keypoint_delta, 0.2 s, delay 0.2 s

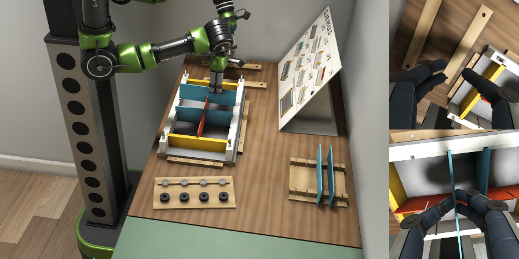R 69 850 1214, -5 100 -6, -19 -6 -98, 0, tips 0 -6 144, 12 8 146, -12 8 146. L 126 823 1434, 12 99 8, 26 4 -97, 22, tips 0 20 145, 12 -19 146, -12 -19 146. Base. Camera 1833, 0 64 76, 100 0 0

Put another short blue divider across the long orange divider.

R495520501508500503506499494t500523486i500479489m500480489 L500500500501500495499500504t500500500i500500500m500500500
